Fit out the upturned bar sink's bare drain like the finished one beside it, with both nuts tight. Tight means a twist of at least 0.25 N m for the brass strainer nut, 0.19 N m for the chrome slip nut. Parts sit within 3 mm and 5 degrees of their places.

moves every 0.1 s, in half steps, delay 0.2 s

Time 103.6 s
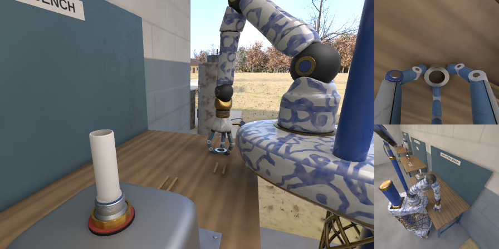C516 R537585447500600499466499406048t500469646i528516646m473516646e546443434

hold
R500498500
R500494500500496500500
R500486500500492500500
R499474497500486500500
R494462495500480500500
R480452481500472500500
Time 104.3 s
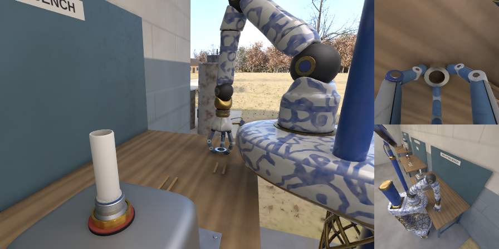C516 R536582447500600499471499404048t500469646i528516646m473516646e547440432

R464446466500468500500
R448444449500468500500e491460426
R439442440500468500500
R433444433500468500500
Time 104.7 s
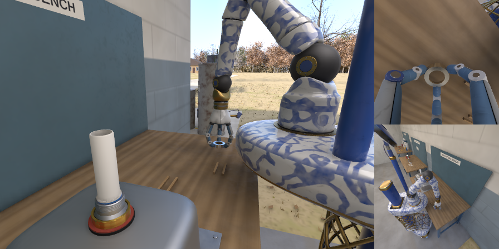C516 R530572440500600500492500400048t500469646i528516646m473516646e547432420

R434446431500466500500
R435448429500466500500
R436450427497468501500m512491496
R435452424497468501500
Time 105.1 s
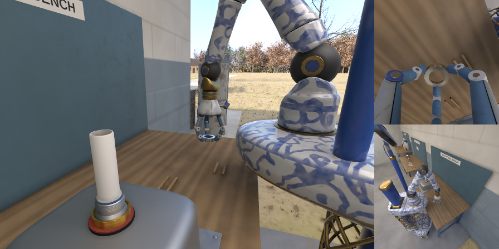C516 R516560426500600501516500401048t500469646i528516646m473516646e547425405

R437452425498468499500
R438452424500468500500
R441454421499468502500
R442454419499466502500
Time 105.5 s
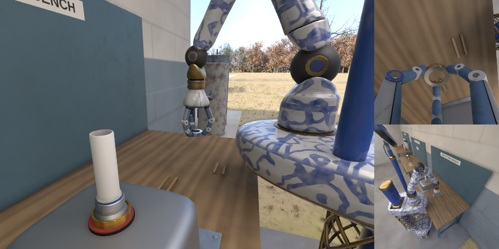C516 R502550410501600500538500408047t500468646i527516646m472516646e549422396

R443454417497466501500e498498468
R446452416498468499500
R449452416498468499500
R451454415499468502500
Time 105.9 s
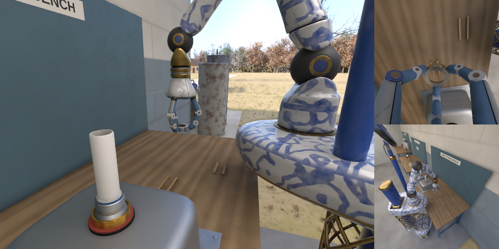C516 R491541395500600500557500418047t500468646i527516646m472516647e549422389

R453456411499468502500
R459454409499466502500
R461454409498466499500
R464456408498468499500
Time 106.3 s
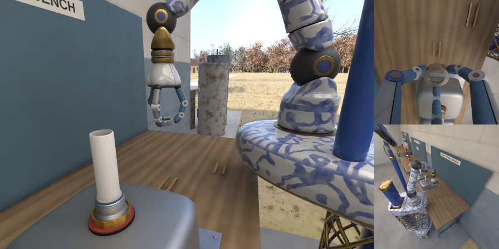C516 R481532377500600500575500433047t500468646i527516646m472516647e547422385

R465456406499468502500
R470458404499468502500
R476456402497468501500
R480458402498468499500
